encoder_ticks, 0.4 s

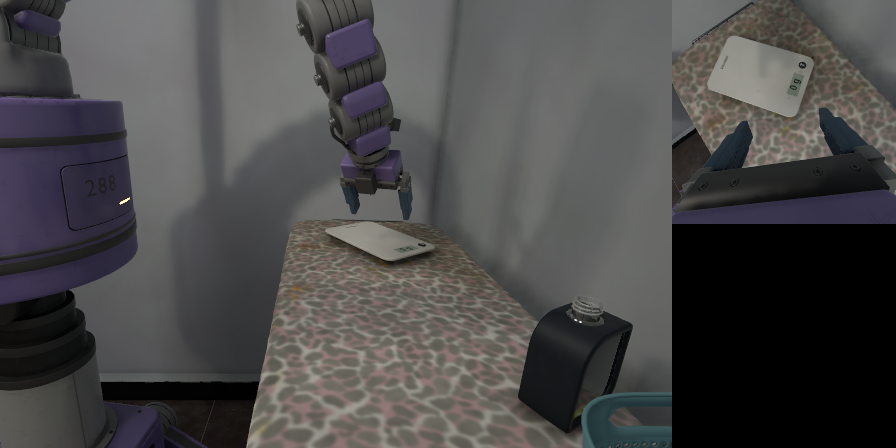R joints -14 20 10 25 63 8 43, 577 196 857, 20 50 -84, 95 -31 5, 94. Torso joints 129. Camera 567 -550 1044, -9 95 -29, 99 11 5
1885,2271,2167,2327,2766,2137,2539,94,129

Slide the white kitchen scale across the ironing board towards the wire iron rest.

1889,2272,2165,2326,2764,2138,2541,94,129
